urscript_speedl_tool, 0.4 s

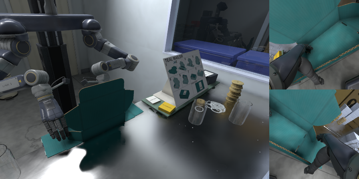R -306 480 490, 4 100 6, 62 2 -78, 96, tips 15 -19 119, 21 112 120, 4 114 122, -13 114 117, -28 111 98. L -124 504 649, -7 99 10, -63 -12 77, 96, tips 15 20 119, 21 -113 120, 4 -114 121, -12 -114 117, -29 -111 97. Base. Camera 1275, 2 49 87, 100 -5 0

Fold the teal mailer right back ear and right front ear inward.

speedl(in_tool([0.000, -0.002, 0.002, -0.04, 0.01, -0.01]), a=5) # right
rq_move(0) # right
set_thumb([0.000, 0.000, 0.000]) # right
set_index([0.000, 0.000, 0.000]) # right
set_middle([0.000, 0.000, 0.000]) # right
set_ring([0.000, 0.000, 0.000]) # right
set_little([0.000, 0.000, 0.000]) # right
speedl(in_tool([0.000, 0.000, 0.000, 0.00, 0.00, 0.00]), a=5) # left
rq_move(0) # left
set_thumb([0.000, 0.000, 0.000]) # left
set_index([0.000, 0.000, 0.000]) # left
set_middle([0.000, 0.000, 0.000]) # left
set_ring([-0.002, 0.002, 0.002]) # left
set_little([0.000, 0.000, 0.000]) # left
set_base([0.000, 0.000, 0.000])
